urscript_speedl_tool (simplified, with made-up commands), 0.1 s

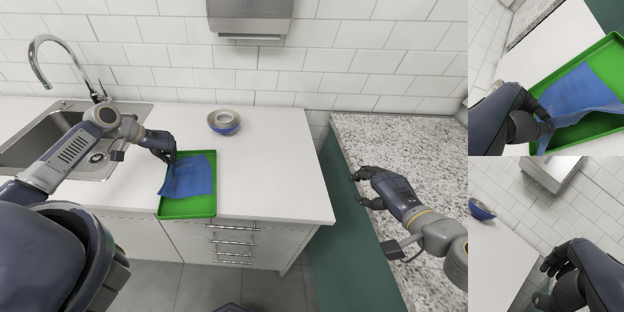R 319 435 292, -9 81 58, -13 -59 80, 31, tips 15 24 125, 21 70 125, 4 70 125, -12 71 122, -28 73 109. L -219 506 450, 0 99 12, -97 3 -24, 0, tips 15 -44 125, 16 -58 127, 6 -45 63, -10 -43 56, -22 -42 51. Camera 1496, 0 73 68, 100 0 0

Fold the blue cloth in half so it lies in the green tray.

right: speedl(in_tool([0.000, 0.000, 0.000, 0.00, 0.00, 0.00]), a=5)
right: rq_move(173)
right: set_thumb([0.000, 0.000, 0.000])
right: set_index([0.000, 0.000, 0.000])
right: set_middle([0.000, 0.000, 0.000])
right: set_ring([0.000, 0.000, 0.000])
right: set_little([0.000, 0.000, 0.000])
left: speedl(in_tool([-0.005, -0.139, -0.002, -0.41, 0.01, 0.05]), a=5)
left: rq_move(255)
left: set_thumb([0.000, 0.000, 0.000])
left: set_index([0.000, 0.000, 0.000])
left: set_middle([0.000, 0.000, 0.000])
left: set_ring([0.000, 0.000, 0.000])
left: set_little([0.000, 0.000, 0.000])
